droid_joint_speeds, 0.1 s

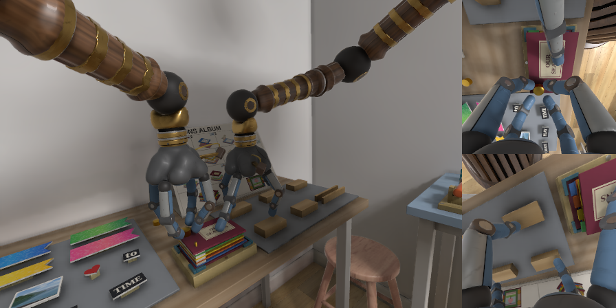R joints -10 58 -101 85 57 -81 61, 409 255 856, 3 -3 -100, 76 64 0, 105, tips 0 -63 179, 153 0 150, 0 62 179, -146 0 158. L joints 107 71 -131 129 48 -74 96, 327 449 889, 0 0 -100, -49 -87 0, 32, tips 0 26 179, 26 0 179, 0 -25 178, -26 0 179. Torso joints 509. Base. Camera -126 466 1125, 94 -29 -19, -31 -95 -8

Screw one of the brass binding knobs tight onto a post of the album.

[0.00, 0.00, 0.00, 0.00, 0.00, 0.00, 0.00, 0.46, 0.000, 0.000, 0.000, 0.000, 0.000, 0.000, 0.000, 0.000, 0.000, 0.000, 0.000, 0.000, 0.00, -0.02, -0.03, -0.03, -0.01, 0.02, 1.78, 0.84, 0.000, 0.000, 0.000, 0.000, 0.000, 0.000, 0.000, 0.000, 0.000, 0.000, 0.000, 0.000, -0.001, 0.000, 0.000, 0.00]
